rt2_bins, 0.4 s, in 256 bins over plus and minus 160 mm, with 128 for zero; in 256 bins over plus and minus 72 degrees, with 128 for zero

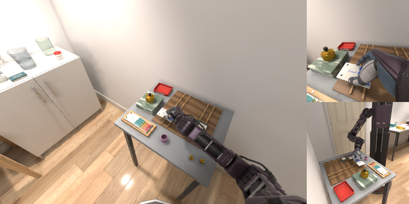R 541 -164 844, 50 50 -71, 70 -71 0, 27, tips 13 10 105, 12 63 105, 5 37 55, -8 35 49, -18 35 44. Base. Head -10 47. Camera 129 -16 1388, 68 -12 -73, -17 -99 0

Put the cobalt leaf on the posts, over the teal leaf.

0 114 192 127 127 129 129 217 128 127 127 128 129 128 128 128 128 128 128 128 128 127 129 128 128 128 128 128
